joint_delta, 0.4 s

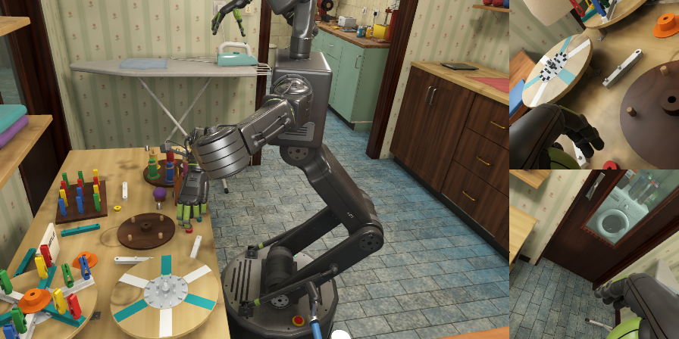R joints 46 111 2 115 114 -91 24, 286 -400 1207, 0 0 -100, 100 0 0, 96, tips 15 -12 123, 21 106 124, 4 106 125, -13 107 122, -28 104 102. L joints 88 66 -116 137 56 -107 161, 298 344 823, 0 0 -100, -7 -100 0, 32, tips 15 -23 125, 23 -70 125, 6 -70 125, -10 -40 66, -21 -39 59. Torso joints 372. Base. Camera 99 1139 1437, 3 -87 -49, -100 -6 5

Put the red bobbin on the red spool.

L476493491483475518505493t500493500i500505500m500505500r500500500l500500500 B500500500
